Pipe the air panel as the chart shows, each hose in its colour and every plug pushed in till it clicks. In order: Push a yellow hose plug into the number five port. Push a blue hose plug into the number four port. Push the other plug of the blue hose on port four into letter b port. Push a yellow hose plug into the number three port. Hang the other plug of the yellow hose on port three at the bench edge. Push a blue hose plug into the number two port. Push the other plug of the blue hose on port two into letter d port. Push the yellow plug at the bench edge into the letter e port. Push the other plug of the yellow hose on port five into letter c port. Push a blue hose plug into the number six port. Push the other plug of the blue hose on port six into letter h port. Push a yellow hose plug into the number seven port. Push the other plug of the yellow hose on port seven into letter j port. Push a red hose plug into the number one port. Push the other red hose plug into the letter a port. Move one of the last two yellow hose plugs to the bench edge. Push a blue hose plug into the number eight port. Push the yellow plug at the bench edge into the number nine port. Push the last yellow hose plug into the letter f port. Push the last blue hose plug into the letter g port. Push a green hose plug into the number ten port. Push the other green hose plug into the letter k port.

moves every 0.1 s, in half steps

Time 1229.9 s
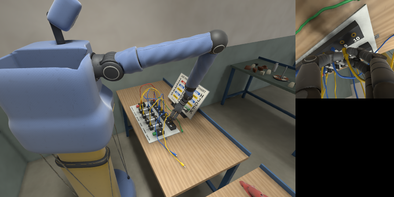C534 R546724501451587496476482405002t500485659i515513663m485507659e585548451

R501512507484500498500
hold
hold
hold
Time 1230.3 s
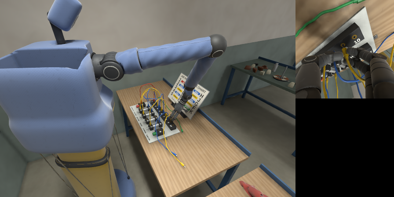C534 R547726502452587490475475406002t500485659i515513663m485507659e586553453

hold
hold
hold
hold
hold
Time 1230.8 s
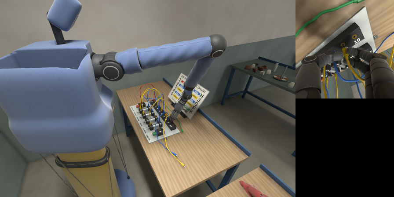C534 R547726502452587490475476406002t500485659i515513663m485507659e586553453

R498500499
R498504499
R496506498
R494506498
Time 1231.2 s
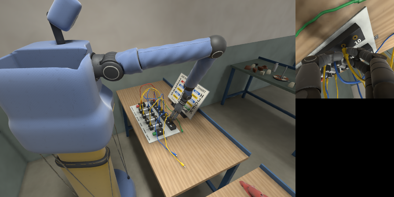C534 R547727502452587490475476406002t500485659i515513663m485507659e586554453

R494504498
R494504498
R496504498
hold
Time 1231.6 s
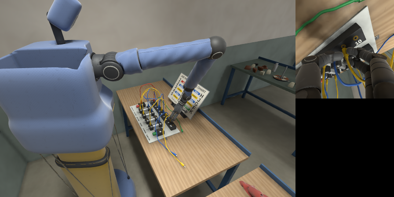C534 R546728502452587490475475406002t500485659i515513663m485507659e586555453

R498500499
R498500499
hold
hold
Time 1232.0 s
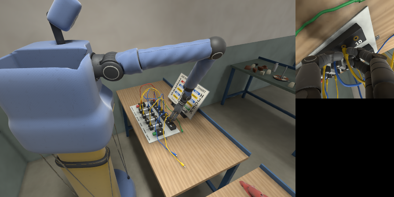C534 R546729502452587490475475406002t500485659i515513663m485507659e586556453

hold
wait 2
R497498497t500504498i500493496m500499500
Rt500507495i500490494m500496498
Rt500511493i500487492m500493496
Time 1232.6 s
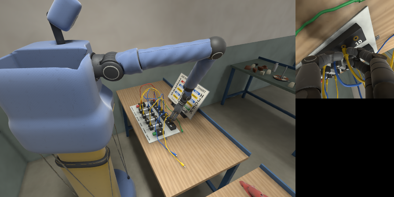C534 R546729502452587490475475406001t500486659i515514663m485506659e586556453

Rt500512493i500486492
R497502497
R496506498
R496510498
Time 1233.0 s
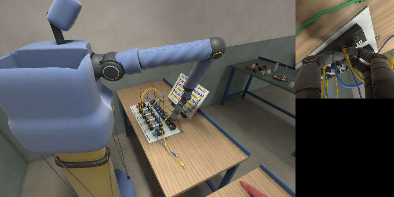C534 R546729502452587490475476406000t500487658i515515663m485502657e586556453

R497510497
R497508497
hold
hold
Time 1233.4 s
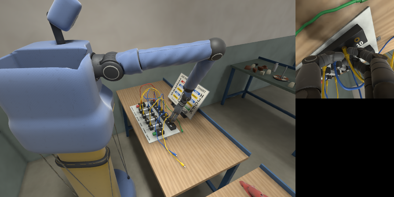C534 R546730502452587490475476406000t500487658i515515663m485502657e586557454

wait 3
R496500498t500509495i500486492m500499499
R498498499t500503497i500493494m500506501
Rt500495500i500501496m500514503
R498496499t500493501i500503497m500516503
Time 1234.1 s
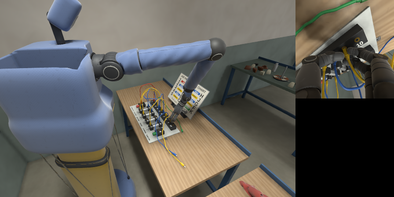C534 R546731502452587490475475406001t500487657i515516662m485506657e586558454

R494490498497500501500t500492502i500503498m500515504
R493484495494498504500t500496501i500503499m500510502
R491480494491498507500m500503501
R491482494491498507500m500499500
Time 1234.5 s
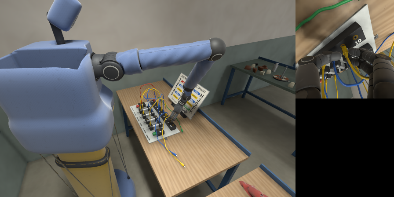C534 R545728502450585486477471407018t500480659i515519660m485521660e586558454

R493488495i500500501
R495494496497500501500
hold
Ri500499500
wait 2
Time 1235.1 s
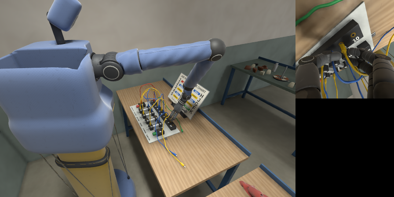C534 R545727501448584484477469408017t500480659i515519660m485519660e586558454

R499500497
hold
hold
R497498497
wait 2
Rt500505500i500495500m500495500
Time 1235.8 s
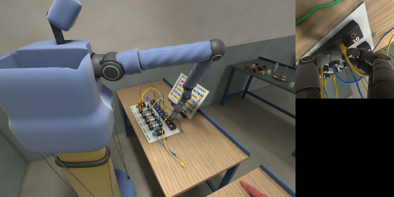C534 R545727501448584484478468408017t500480659i515519660m485519660e587559454

hold
Ri500495500m500495500
Rt500504500i500495500m500495500
Rt500504500i500495500m500495500
